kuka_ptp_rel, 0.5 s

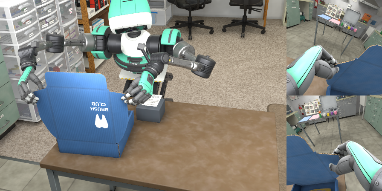R joints 130 35 -96 51 113 -48 46, 814 -180 284, 20 71 -67, 96 -28 -1, 24, tips 15 32 124, 21 71 125, 4 72 125, -12 75 121, -28 56 109. L joints 108 45 -60 82 64 -55 86, 777 170 290, 41 -71 -57, -87 -50 0, 0, tips 15 -36 123, 21 -47 125, 3 -48 124, -12 -44 120, -28 -49 109. Torso joints 79. Base. Camera 1814 587 926, -83 -27 -49, -29 96 -5

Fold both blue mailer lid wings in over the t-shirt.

R: GRIP(9.4)
R: SET_thumb({thumb_x 0.2, thumb_y 5.1, thumb_z 0.0})
R: SET_index({index_x 0.0, index_y -8.9, index_z 0.1})
R: SET_middle({middle_x 0.0, middle_y -7.8, middle_z 0.0})
R: SET_ring({ring_x -0.5, ring_y -7.8, ring_z 0.0})
L: SET_thumb({thumb_x -1.1, thumb_y 0.1, thumb_z 0.0})
L: SET_ring({ring_x 0.1, ring_y -0.9, ring_z 0.7})
